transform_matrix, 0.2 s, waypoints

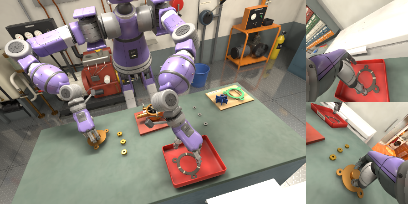R 433 -294 42, -1 0 -100, 99 17 0, 30, tips 15 25 124, 24 70 125, 6 71 125, -10 43 56. L 687 50 79, 0 0 -100, -87 -50 0, 59, tips 15 5 125, 15 -94 126, 6 -43 74, -10 -40 66. Base. Camera 952 -94 607, -74 14 -66, 28 95 -12
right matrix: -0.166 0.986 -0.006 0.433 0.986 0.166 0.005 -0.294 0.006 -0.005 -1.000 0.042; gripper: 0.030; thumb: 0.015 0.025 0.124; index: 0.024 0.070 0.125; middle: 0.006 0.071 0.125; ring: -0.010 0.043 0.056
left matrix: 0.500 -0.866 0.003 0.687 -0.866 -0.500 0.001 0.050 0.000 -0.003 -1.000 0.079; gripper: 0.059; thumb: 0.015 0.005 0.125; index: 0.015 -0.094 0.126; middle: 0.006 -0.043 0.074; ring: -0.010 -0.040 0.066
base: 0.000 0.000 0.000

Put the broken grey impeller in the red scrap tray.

right matrix: -0.166 0.986 -0.005 0.432 0.986 0.166 0.005 -0.293 0.006 -0.004 -1.000 0.043; gripper: 0.015; thumb: 0.016 0.044 0.118; index: 0.022 0.059 0.122; middle: 0.007 0.061 0.122; ring: -0.010 0.042 0.057
left matrix: 0.493 -0.870 0.003 0.685 -0.870 -0.493 0.001 0.050 0.000 -0.003 -1.000 0.113; gripper: 0.046; thumb: 0.015 -0.006 0.124; index: 0.015 -0.085 0.125
